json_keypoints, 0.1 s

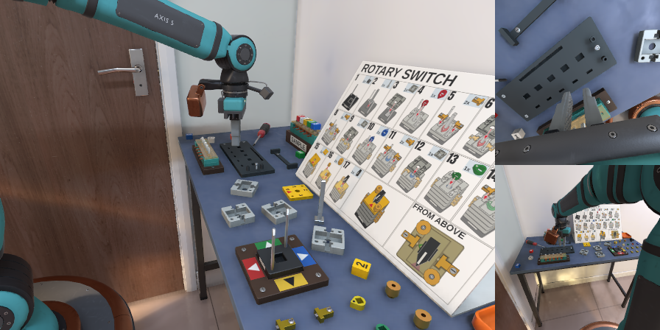R 602 244 856, 0 0 -100, -27 -96 0, 18. Camera 488 -516 1119, 17 90 -40, 98 -19 0
{"arm": {"points": [601.8, 243.6, 975.7, 606.6, 262.4, 855.7, 596.4, 225.7, 855.6]}}

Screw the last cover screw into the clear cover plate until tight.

{"arm": {"points": [634.4, 198.9, 972.4, 635.6, 217.5, 852.3, 633.6, 179.5, 852.4]}}
